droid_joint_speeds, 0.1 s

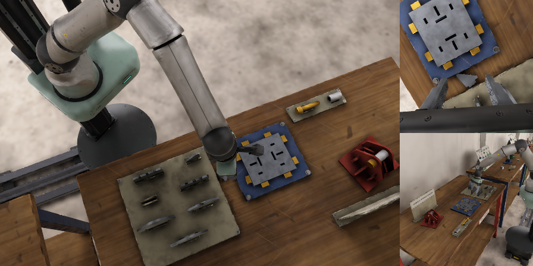R joints -34 39 -39 99 -135 -46 -66, 613 87 105, 19 15 -97, 63 -78 1, 64. Torso joints 530. Camera 693 -165 1045, -21 27 -94, 77 63 0

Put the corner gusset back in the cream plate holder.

[0.01, 0.15, -0.01, -0.21, -0.34, -0.25, -0.26, 0.42, 0.000]
